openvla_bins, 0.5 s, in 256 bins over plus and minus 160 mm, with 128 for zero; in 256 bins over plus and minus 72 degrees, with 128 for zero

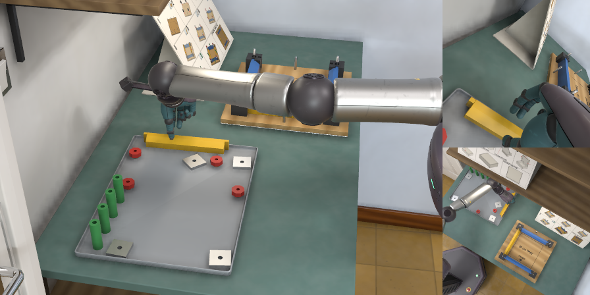R -121 -48 1642, 0 82 57, 16 -56 81, 34, tips 15 22 125, 23 71 125, 6 71 125, -10 40 66, -21 39 60. Base. Camera 1755, 0 -82 -57

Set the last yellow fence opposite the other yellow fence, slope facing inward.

127 144 138 127 128 127 65 128 135 127 128 126 128 128 125 127 128 127 128 128 128 127 128 128 128
